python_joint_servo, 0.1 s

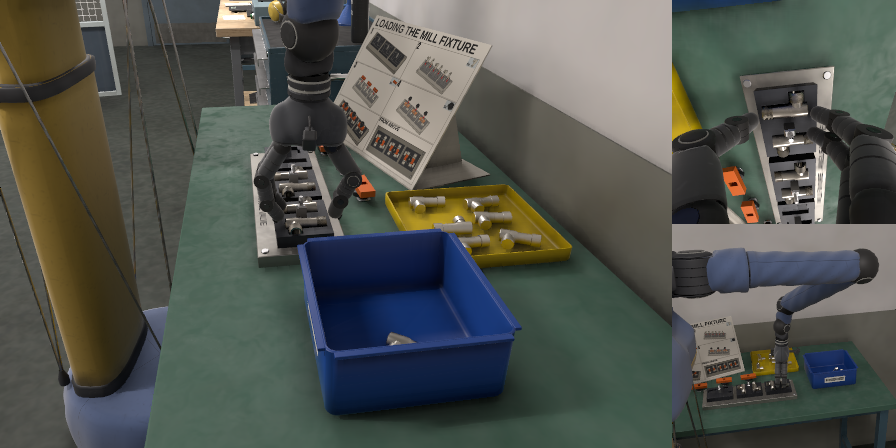R joints 84 76 -121 121 -58 -16 -49, 456 -478 69, -4 6 -100, -100 2 4, 67, tips 0 -45 176, 15 44 178, -15 44 178. Torso joints 932. Base. Camera 485 -1256 456, 2 88 -47, 100 -2 0
arm.servo_j([1.467, 1.330, -2.117, 2.117, -1.004, -0.279, -0.858])
arm.gripper.move(0.067)
arm.move_thumb(0.000, -0.045, 0.176)
arm.move_index(0.015, 0.044, 0.178)
arm.move_middle(-0.015, 0.044, 0.178)
torso.move(0.932)
base.move(0.000, 0.000, 0.000)

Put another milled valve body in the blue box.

arm.servo_j([1.454, 1.326, -2.119, 2.108, -0.987, -0.285, -0.866])
arm.gripper.move(0.065)
arm.move_thumb(0.000, -0.043, 0.176)
arm.move_index(0.015, 0.042, 0.178)
arm.move_middle(-0.015, 0.042, 0.178)
